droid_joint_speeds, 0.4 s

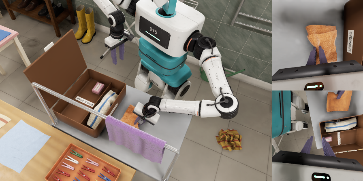R joints 130 33 -109 130 -61 73 -5, 296 -104 247, 1 0 -100, 100 3 1, 41. L joints 83 56 -109 116 -103 53 -98, 403 174 25, 10 -28 -95, 33 -90 30, 11. Torso joints 387. Base. Camera 829 547 1066, -44 -42 -79, -72 69 4

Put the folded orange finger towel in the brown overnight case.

[0.00, 0.00, 0.00, 0.00, 0.00, 0.00, 0.00, 0.68, 0.14, -0.05, 0.09, 0.08, 0.11, 0.22, 0.08, 0.95, 0.000, 0.000, 0.000, 0.000]
